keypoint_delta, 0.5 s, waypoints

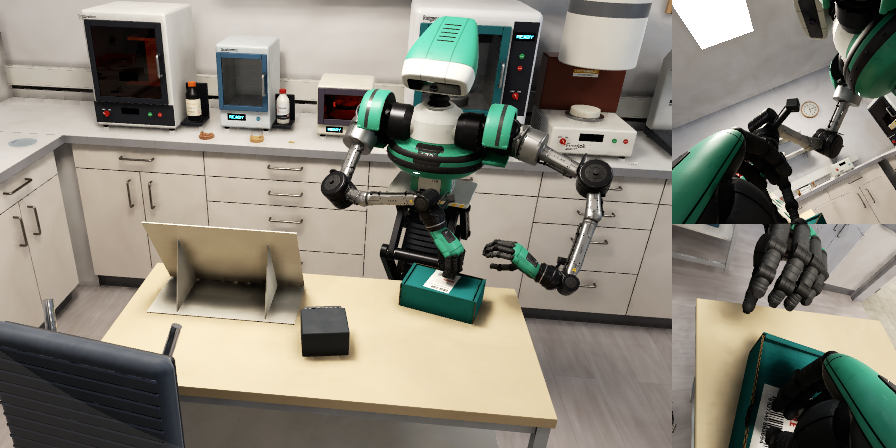R 353 881 1492, -5 99 16, 72 15 -68, 14, tips 15 33 124, 21 61 126, 4 62 126, -13 62 122, -28 63 109. L 480 845 1499, -80 40 45, 40 91 -9, 42, tips 15 -18 124, 21 -75 125, 4 -76 125, -13 -76 121, -27 -78 109. Base. Camera 1818, 1 45 89, 100 -3 0

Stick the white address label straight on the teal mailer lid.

R495508503503500499497498505t500500500i500499500m500499499r500500500 L500500501501504499498496500t500500500i500500500m500500500r500500500l500500500 B500500500
